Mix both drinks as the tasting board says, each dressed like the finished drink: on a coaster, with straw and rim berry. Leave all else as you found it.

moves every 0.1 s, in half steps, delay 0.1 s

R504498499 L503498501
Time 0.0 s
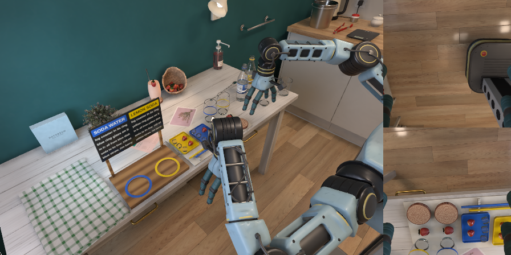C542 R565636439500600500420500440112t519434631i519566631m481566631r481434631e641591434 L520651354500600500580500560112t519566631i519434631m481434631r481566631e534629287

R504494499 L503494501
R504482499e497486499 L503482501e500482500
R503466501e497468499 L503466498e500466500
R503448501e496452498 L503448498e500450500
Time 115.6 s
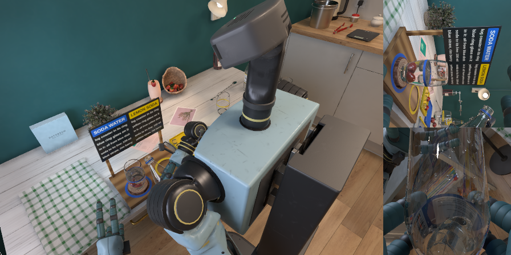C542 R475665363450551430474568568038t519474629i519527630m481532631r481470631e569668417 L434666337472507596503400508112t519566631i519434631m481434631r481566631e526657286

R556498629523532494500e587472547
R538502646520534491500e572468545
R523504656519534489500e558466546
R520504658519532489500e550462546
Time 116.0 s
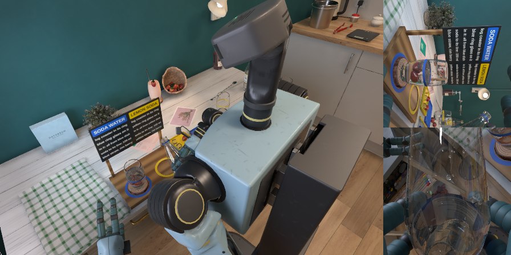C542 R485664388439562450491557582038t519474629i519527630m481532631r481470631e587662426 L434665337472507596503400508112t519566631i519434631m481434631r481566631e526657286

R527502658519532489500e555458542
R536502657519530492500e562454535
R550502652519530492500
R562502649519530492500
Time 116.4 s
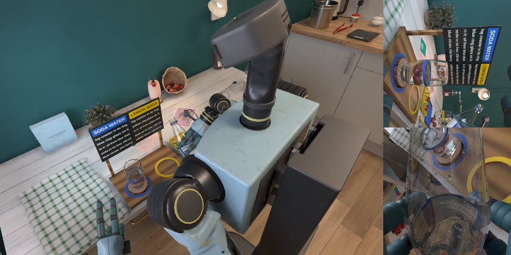C542 R490665415435569469508547588037t519474629i519527630m481532631r481470631e598654432 L434666337472507596503400508112t519566631i519434631m481434631r481566631e526657286

R575502643518530490500e584442503
R583500637518530490500e583448487
R593502630518532490500e578458466
R600502626519532492500e572470449
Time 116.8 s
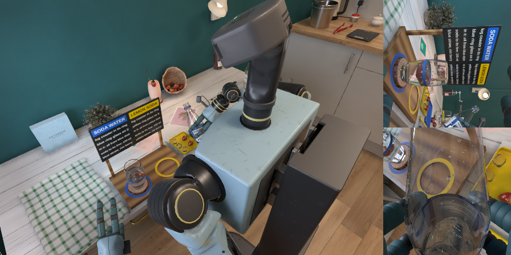C542 R502665437434574485523538589037t519474629i519527630m481532631r481470631e609647432 L434665337472507596503400508112t519566631i519434631m481434631r481566631e526657286

R607502618520534491500e562484431
R614504614522538490500e551494422
R619504611524542489500
R622506608525544488500
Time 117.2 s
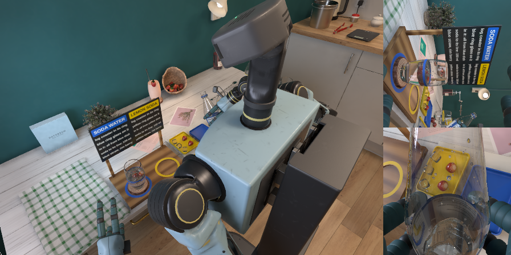C542 R520666457436577507542526587037t519474629i519527630m481532631r481470631e620643422 L434665337472507596503400508112t519566631i519434631m481434631r481566631e526657286

R620506609527546486500
R614506611527548486500
R601506620527550486500
R586506630528550488500
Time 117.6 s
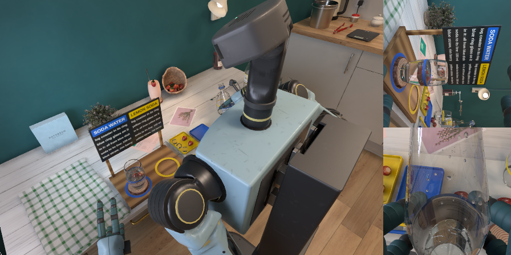C542 R540667476447577535564510576037t519474629i519527630m481532631r481470631e624644409 L434665337472507596503400508112t519566631i519434631m481434631r481566631e526657286

R576506637526544492500
R568506640525538498500
R564506645525532505500
R561506647524528510500
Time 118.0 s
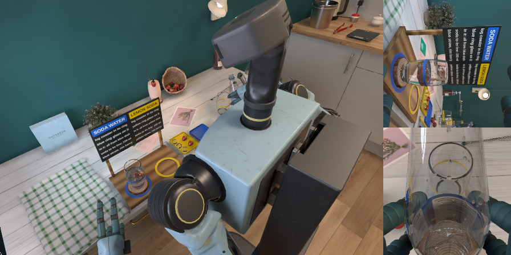C542 R553668500461572558581497559037t519474629i519527630m481532631r481469631e623645411 L434665337472507596503400508112t519566631i519434631m481434631r481566631e526657286

R558504649527526515500
R554504652528526517500
R550506652530528519500
R548506649530528519500e443522558
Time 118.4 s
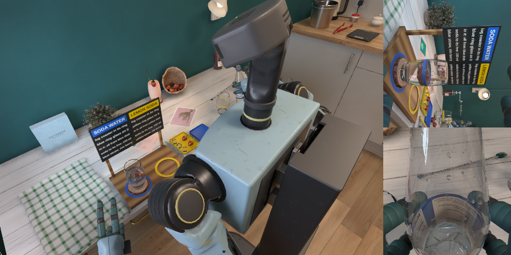C542 R563669530465556575589496545037t519474629i519527630m481532631r481469631e617647421 L434665337472507596503400508112t519566631i519434631m481434631r481566631e526657286

R542506633528528517500
R535510612527524515500
R526526577520518511500
R517544546
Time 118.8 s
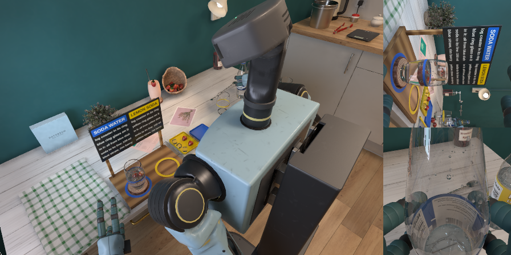C542 R568670550471542586594498533037t519474629i519527630m481532631r481470631e609649429 L434665338472507596503400508112t519566631i519434631m481434631r481566631e526657286

R512548521
R507540507
R504530499
R501522497
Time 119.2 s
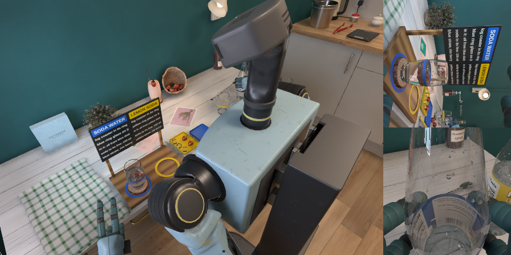C542 R570678554473539588595499530037t519474629i519527630m481532631r481470631e605650432 L434665337472507596503400508112t519566631i519434631m481434631r481566631e526657286

R501512497
hold
hold
hold
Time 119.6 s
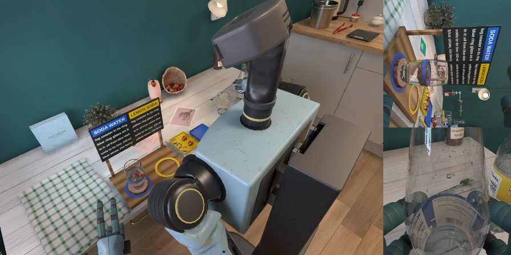C542 R570679554473539588595499530037t519474629i519527630m481532631r481470631e604651432 L434665337472507596503400508112t519566631i519434631m481434631r481566631e526657286

hold
R499498498
hold
hold
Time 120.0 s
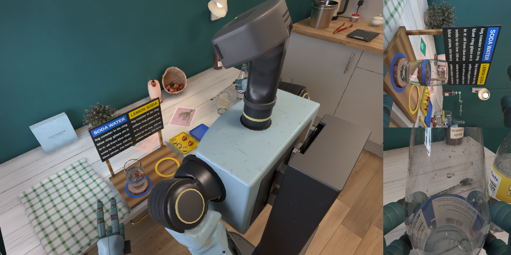C542 R570679554473539588595499530037t519474629i519527630m481532631r481470631e605651432 L434665337472507596503400508112t519566631i519434631m481434631r481566631e526657286

hold
hold
hold
hold
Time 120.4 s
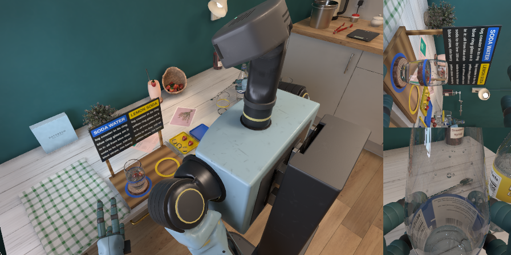C542 R570679554473539588595499530037t519474629i519527630m481532631r481470631e604651432 L434665337472507596503400508112t519566631i519434631m481434631r481566631e526657286

hold
Rt500512498m500476494r500524494
Rt500506499i500490498m500488498r500512498
Rt500499500i500501500m500501500r500499500
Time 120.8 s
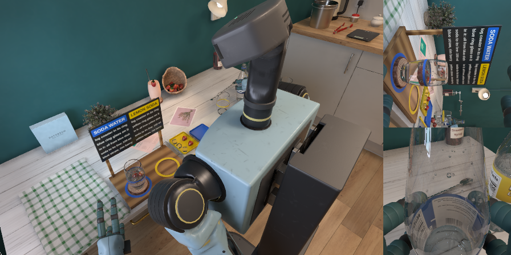C542 R570679554473539588595499530038t519474630i519527630m481532631r481469631e604651432 L434665337472507596503400508112t519566631i519434631m481434631r481566631e526657286

Rt500498500i500502500m500502500r500498500
Rt500496500i500504500m500504500r500496500
Rt500487501i500512501m500511500r500489500
Rt500476500i500523500m500521499r500479499
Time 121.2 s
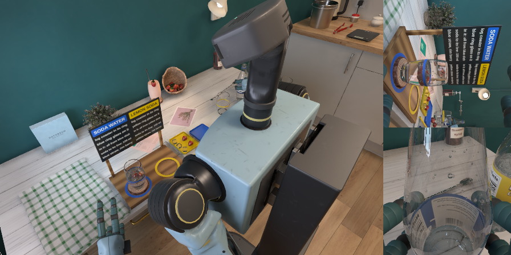C542 R570679554473539588595499530046t519470630i519532630m481536631r481466631e604651432 L434665337472507596503400508112t519566631i519434631m481434631r481566631e526657286

Rt500481501i500521500m500515500r500485500
Rt500490500i500511500m500507500r500492500
Rt500499500i500502500
Rt500501500
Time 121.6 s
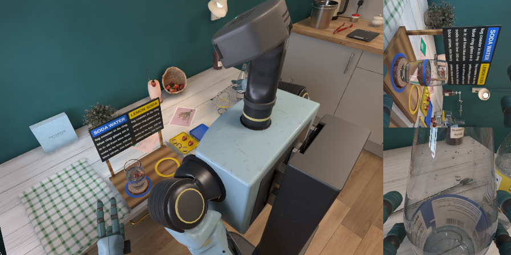C542 R570679554473539588595499530086t519449631i519551631m481551631r481450631e604651432 L434665337472507596503400508112t519566631i519434631m481434631r481566631e526657286

R503494486
R508486466t500502500i500498500m500498500r500501500
R516472434t500513500i500487500m500488500r500512500
R520456404m500488500
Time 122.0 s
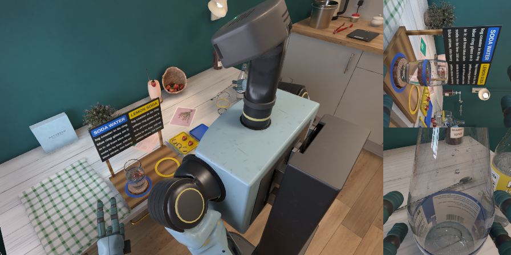C542 R571678549473539588595499530078t519454631i519548631m481548631r481452631e607652427 L434665338472507596503400508112t519566631i519434631m481434631r481566631e526657286

R514446396497492488500t500513500i500488500m500488500r500512500
R499444406492480467500t500512500i500501500m500488500r500512500
R482444416486470447500t500512500m500488500r500512500
R468444418481462433500t500512500m500488500r500512500
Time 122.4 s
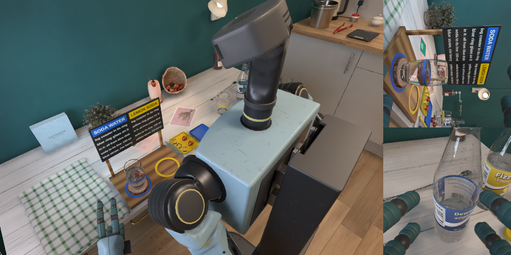C542 R573670534472544585593490536055t519468631i519540631m481535631r481465631e614652417 L434665337472507596503400508112t519566631i519434631m481434631r481566631e526657286

R465452410481458429500t500512500m500488500r500512500
R470464399479456427500t500511500m500488500r500512500
R490494389478452433500t500505500m500489500r500511500e543442488
R511528381478448440500t500504500m500495500r500505500e530474458
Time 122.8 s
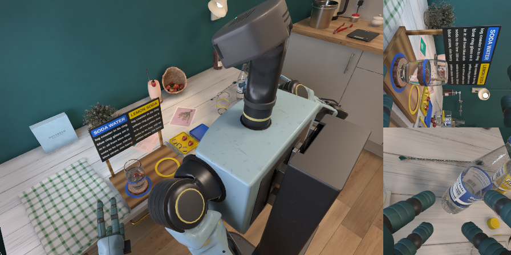C542 R568663519476564573571460558044t519483631i519543631m481521631r481479631e625639418 L434665337472507596503400508112t519566631i519434631m481434631r481566631e526657286

R532560379477448448500t500500501i500499500m500498500e515510427
R544580376477448452500t500505499i500491500m500494498r500506498e502532407
R540588374477448452500t500501500i500494500m500497500r500502500e494534402
R526590367476446454500i500488500m500498500e490528407
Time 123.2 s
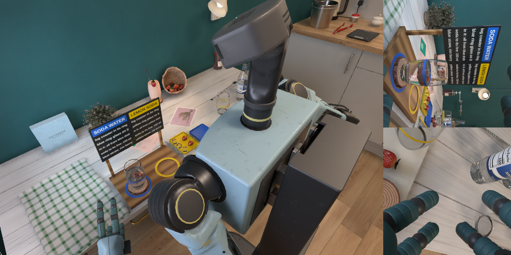C542 R574673498479579557536452580038t519486631i519539631m481516631r481485631e629638407 L434665337472507596503400508112t519566631i519434631m481434631r481566631e526657286

R496580365476444454500i500488500e495512436
R462568366474440458500i500488500e505492475
R421548380473440463500i500488500e511484531
R387528401472442473500i500488500e501490587
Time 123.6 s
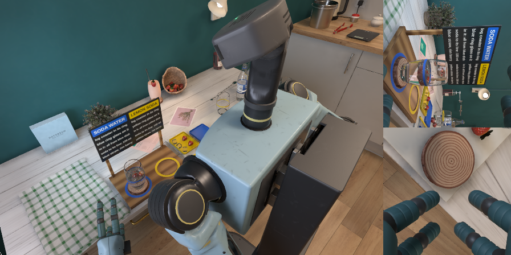C542 R572686475486591540495459591026t519485631i519527631m481515631r481485631e628641394 L434665337472507596503400508112t519566631i519434631m481434631r481566631e526657286

R363512416474446479500t500503499i500496499m500495499r500506498e486494635
R355500422476450482500t500509497i500490496m500487495r500514495e463492666
R356496416477454484500t500499500i500496500m500501500r500499500e437494671
R362492407480456485500e410508656
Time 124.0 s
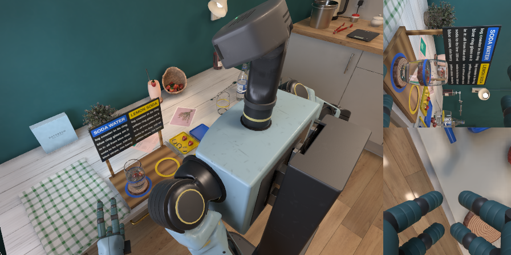C542 R549689459489597523462475589010t519490630i519517629m481508629r481492629e627639413 L434665337472507596503400508112t519566631i519434631m481434631r481566631e526657286

R366492405480458485500e379540621
R365490408480458485500e350556597
R366490417480458485500e339548580
R376492427481458486500e343526568
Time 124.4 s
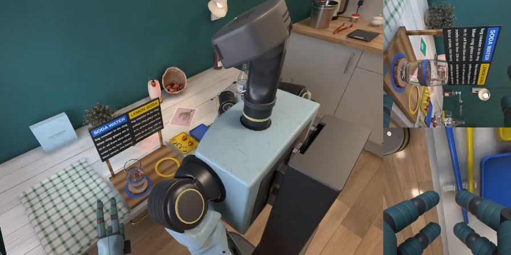C542 R526688443494599509440489579015t519485631i519516631m481514631r481485631e608645436 L434665337472507596503400508112t519566631i519434631m481434631r481566631e526657286

R404502447485466488500e378506551
R438518465e423496533
R468522481e465492519
hold
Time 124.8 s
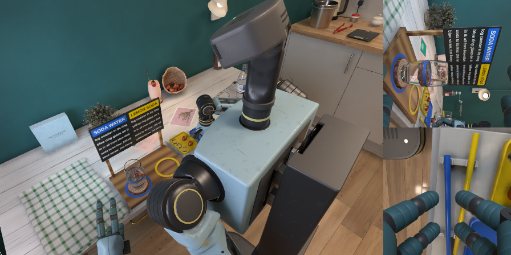C542 R510690434501600501426500568015t519485631i519516631m481515631r481485631e584648446 L434666337472507596503400508112t519566631i519434631m481434631r481566631e526657286

hold
hold
hold
hold
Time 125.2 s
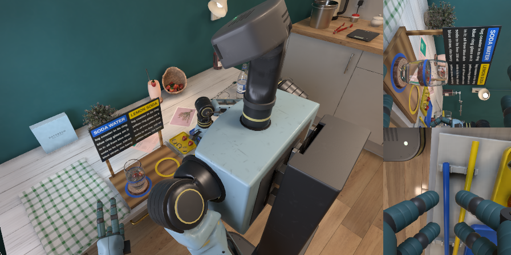C542 R510690434500600501426499567015t519485631i519516631m481515631r481485631e584647447 L434666337472507596503400508112t519566631i519434631m481434631r481566631e526657286

R499500498
hold
hold
hold
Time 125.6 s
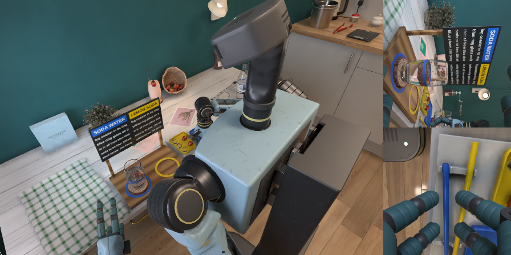C542 R509690434500600501426499567015t519485631i519516631m481515631r481485631e584647447 L434666337472507596503400508112t519566631i519434631m481434631r481566631e526657286

R501516497
R499532496
R501542494
R501540494498500501500
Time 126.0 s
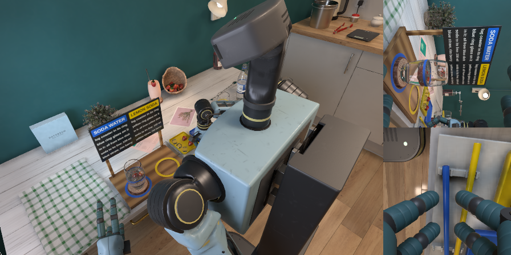C542 R509695433500600501426500567015t519485631i519516631m481515631r481485631e584648446 L434666337472507596503400508112t519566631i519434631m481434631r481566631e526657286

R502534496
R502528499
R502518499
hold
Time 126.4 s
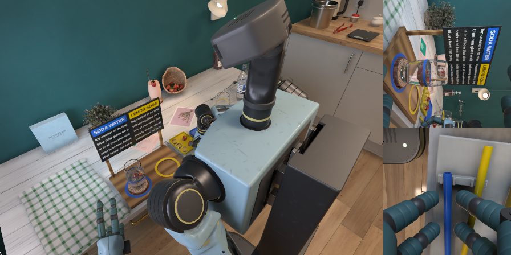C542 R509700433500600500426500567015t519485631i519516631m481515631r481485631e585649445 L434666337472507596503400508112t519566631i519434631m481434631r481566631e526657286

Rm500501501
Rt500505500i500495500m500497501r500504500
hold
R500500500t500505500i500495500m500496500r500505500
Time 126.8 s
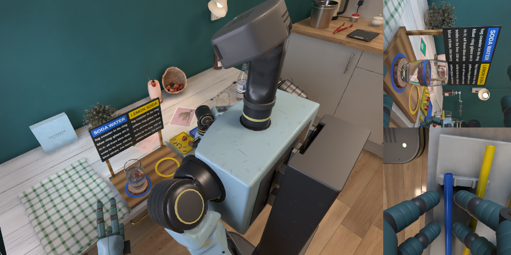C542 R509700433500600500426500568011t519487631i519514631m481513631r481486631e585649445 L434666337472507596503400508112t519566631i519434631m481434631r481566631e526657286

Rt500505500i500495500m500495500r500505500
Rt500501500i500499500m500495500r500505500
Rt500502499i500497499m500497499r500503499
Rt500505497i500491496m500492496r500507496
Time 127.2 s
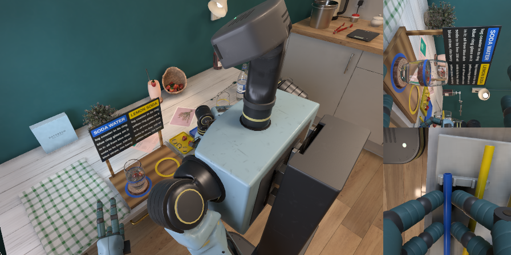C542 R509700433500600500426500567006t519490632i519511632m481510632r481489632e585649445 L434666337472507596503400508112t519566631i519434631m481434631r481566631e526657286

Rt500507497i500489495m500490495r500509495
hold
Rt500505498
hold
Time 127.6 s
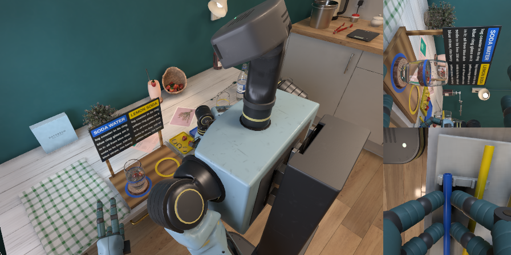C542 R509701433500600500426500567003t519491631i519510631m481509631r481490630e585649445 L434666337472507596503400508112t519566631i519434631m481434631r481566631e526657286

hold
R500478500
R498456497
R487426492498500501500
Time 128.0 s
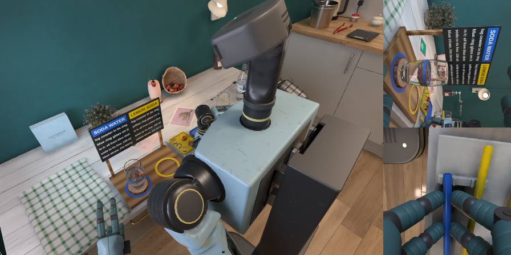C542 R509699433499600500426500567003t519491631i519510631m481509631r481490630e585649445 L434666337472507596503400508112t519566631i519434631m481434631r481566631e526657286

R473408482493502507500e469484521
R451402470482502520500e469486519
R433406458471504532500
R416408448462504540500
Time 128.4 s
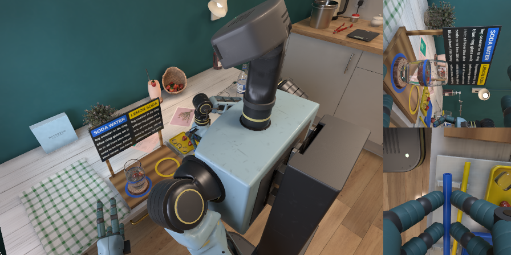C542 R504684430493600494427499568003t519491631i519510631m481509631r481490630e581646448 L434666337472507596503400508112t519566631i519434631m481434631r481566631e526657286

R406408443457504544500
R399406440458504545500
R398406439458504545500
R397404437458504545500e445528472
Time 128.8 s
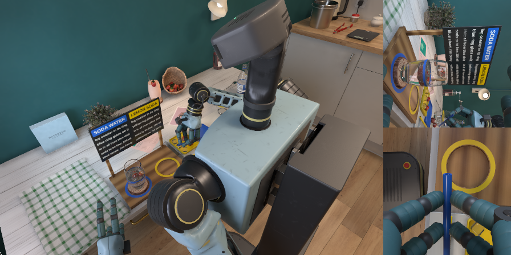C542 R487668420468591472429497570003t519491631i519510631m481509631r481490630e574648448 L434666337472507596503400508112t519566631i519434631m481434631r481566631e526657286

R397406437457504546500e442532464
R397406437457504546500e440532461
R397408437455504545500e438530458
R397406437455504545500e436526452
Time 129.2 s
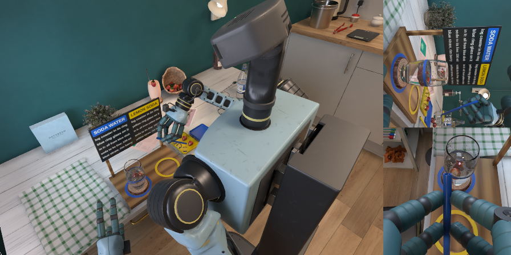C542 R468651409447570452431497573003t519491631i519510631m481509631r481490630e564652443 L434666337472507596503400508112t519566631i519434631m481434631r481566631e526657286

R397406437455504545500e434524446
R397408437457504546500e434522441
R400414438457504544500e436520437
R412436446464504539500e446518438
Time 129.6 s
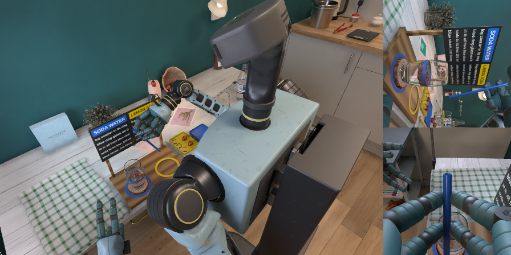C542 R450634398432540439433499574003t519491631i519510631m481509631r481490630e552656434 L434666337472507596503400508112t519566631i519434631m481434631r481566631e526657286

R430462453471504529500
R449494464482502520500
R464516471
R480520482
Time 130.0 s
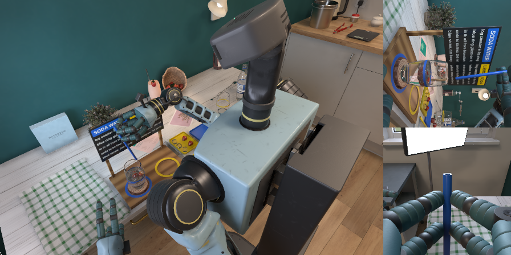C542 R438628390426518435434500575003t519491631i519510631m481509631r481490630e543658425 L434666337472507596503400508112t519566631i519434631m481434631r481566631e526657286

hold
R501504497500502500500
R503500501
hold
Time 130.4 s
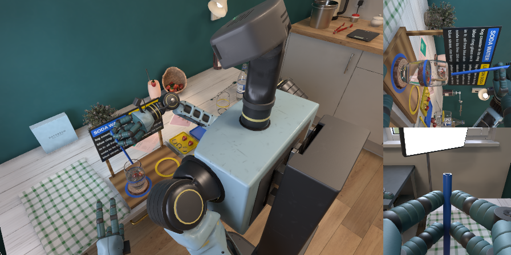C542 R436630388426517435434500575003t519491631i519510631m481509631r481490630e543659423 L434666337472507596503400508112t519566631i519434631m481434631r481566631e526657286

R503502501
R503520501
R503542501
R503562501502500499500
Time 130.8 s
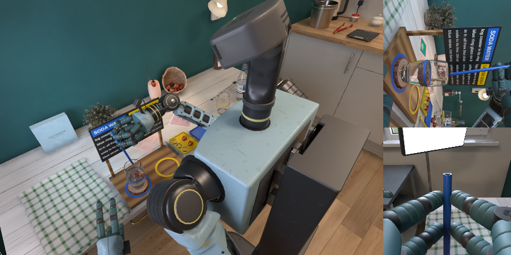C542 R436632388426517435434500575003t519491631i519510631m481509631r481490630e543659423 L434666337472507596503400508112t519566631i519434631m481434631r481566631e526657286

R502572499e522516483
R501572497505500497500e518514483
R499570496507500493500
R499566496509500492500
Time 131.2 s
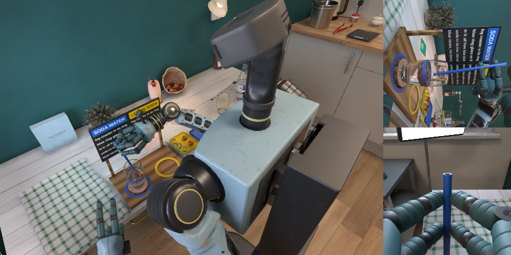C542 R435644388426519436434500575003t519491631i519510631m481509631r481490630e547662421 L434666337472507596503400508112t519566631i519434631m481434631r481566631e526657286

R498562497509500492500
R498550497505500494500
R499540496504500495500
R501532497502500496500
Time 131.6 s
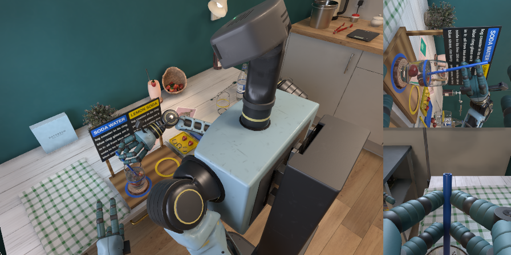C542 R435655388427525436434500575003t519491631i519510631m481509631r481490630e548663420 L434666337472507596503400508112t519566631i519434631m481434631r481566631e526657286

R502530499502500496500
R502520499
R502510499502500499500
hold
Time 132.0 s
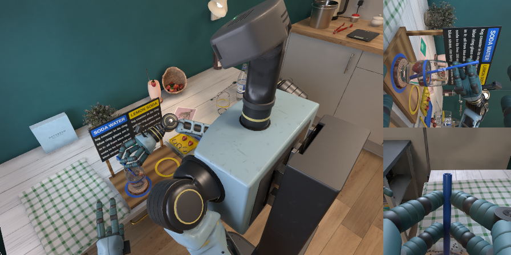C542 R434660387428527437434500575003t519491631i519510631m481509631r481490630e548663420 L434666337472507596503400508112t519566631i519434631m481434631r481566631e526657286

hold
hold
hold
hold
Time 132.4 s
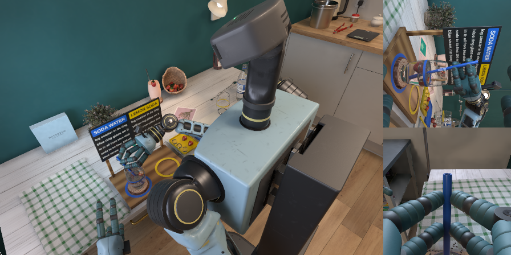C542 R434660387428528437434500575003t519491631i519510631m481509631r481490630e548663420 L434666337472507596503400508112t519566631i519434631m481434631r481566631e526657286

R504496499
hold
hold
hold
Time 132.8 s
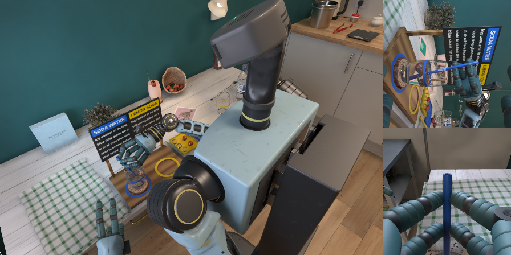C542 R435659387428528437434500575003t519491631i519510631m481509631r481490630e549663420 L434666337472507596503400508112t519566631i519434631m481434631r481566631e526657286

hold
hold
hold
hold
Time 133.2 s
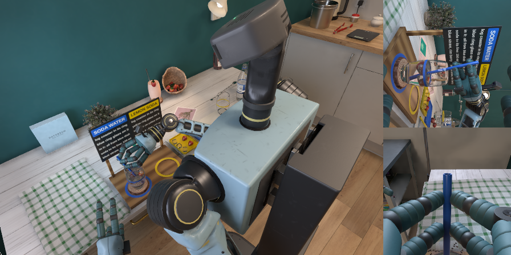C542 R435659387428528437434500575003t519491631i519510631m481509631r481490630e549663420 L434666337472507596503400508112t519566631i519434631m481434631r481566631e526657286

hold
hold
Ri500491496m500490495r500508497
hold
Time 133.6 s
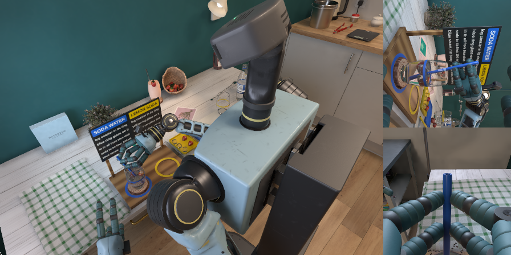C542 R435659387428528437434500575003t519491631i519510631m481509631r481490630e549663420 L434666337472507596503400508112t519566631i519434631m481434631r481566631e526657286

hold
hold
hold
hold
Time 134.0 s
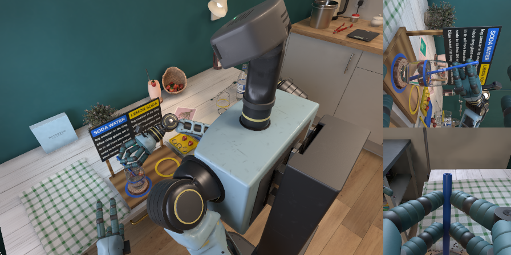C542 R435659387428528437434500575003t519491631i519510631m481509630r481490631e549663420 L434666337472507596503400508112t519566631i519434631m481434631r481566631e526657286

hold
hold
hold
hold
